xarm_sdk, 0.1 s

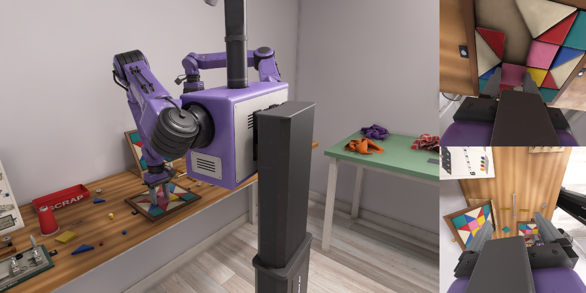R 510 -301 333, 0 0 -100, -100 -1 0, 94. L 396 68 32, 0 0 -100, -15 -99 0, 48. Base. Camera -400 662 577, 59 -74 -33, -79 -61 -5
right.set_servo_cartesian([510.4, -300.9, 332.7, 180.0, -0.1, -89.5])
right.set_gripper_position(847)
left.set_servo_cartesian([395.8, 68.3, 31.7, -179.9, 0.2, -8.5])
left.set_gripper_position(436)
base.move(0.0, 0.0, 0.0)

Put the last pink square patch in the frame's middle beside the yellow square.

right.set_servo_cartesian([510.4, -300.7, 332.7, 180.0, -0.1, -89.5])
left.set_servo_cartesian([395.3, 69.3, 27.8, -179.9, 0.2, -8.5])
left.set_gripper_position(365)
base.move(0.1, 0.0, 0.0)
